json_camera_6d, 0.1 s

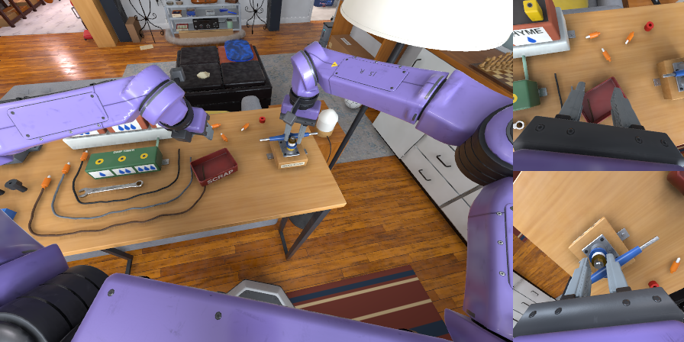R 113 -105 583, -2 58 82, -95 -25 16, 28. L -155 -105 523, 7 9 99, 99 14 -8, 45. Base. Head 10 54. Camera 514, 2 -57 -82
{"right": {"position": [0.113, -0.105, 0.583], "rotation": [-0.297, 0.776, -0.556, -0.955, -0.253, 0.157], "gripper": 0.028}, "left": {"position": [-0.155, -0.105, 0.523], "rotation": [0.151, -0.985, 0.081, 0.986, 0.145, -0.078], "gripper": 0.045}, "base": [0.000, 0.000, 0.000], "head": [0.167, 0.942]}

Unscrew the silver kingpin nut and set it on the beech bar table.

{"right": {"position": [0.113, -0.105, 0.582], "rotation": [-0.394, 0.745, -0.538, -0.919, -0.332, 0.212], "gripper": 0.028}, "left": {"position": [-0.155, -0.105, 0.523], "rotation": [0.151, -0.985, 0.082, 0.986, 0.145, -0.080], "gripper": 0.045}, "base": [0.000, 0.000, 0.001], "head": [0.167, 0.941]}
